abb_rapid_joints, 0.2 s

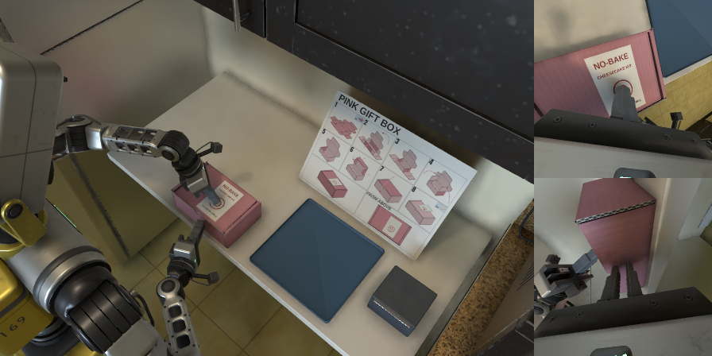R joints 1 36 -62 114 107 36 5, 375 -36 851, 88 46 -11, -10 -5 -99, 12. L joints 57 22 -68 98 61 -75 37, 449 -26 895, 16 -41 -90, -53 -81 27, 0. Torso joints 432. Base. Camera 42 -587 1904, 44 40 -80, 67 -75 0
T_ROB_R: MoveAbsJ [0.8,36.0,-61.6,113.8,107.1,35.7,5.0], vmax, fine, tool0;
T_ROB_R: g_MoveTo 12.0;
T_ROB_L: MoveAbsJ [57.0,21.8,-68.4,98.1,61.0,-75.2,37.2], vmax, fine, tool0;
T_ROB_L: g_MoveTo 0.0;
Set_torso [431.9];
Set_base [0.0,0.0,0.0];

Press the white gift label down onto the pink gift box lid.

T_ROB_R: MoveAbsJ [1.0,35.9,-61.5,113.8,107.7,35.8,4.5], vmax, fine, tool0;
T_ROB_L: MoveAbsJ [56.5,23.1,-70.2,102.5,60.8,-75.6,40.8], vmax, fine, tool0;
T_ROB_L: g_MoveTo 2.5;
Set_base [-0.1,0.0,0.0];
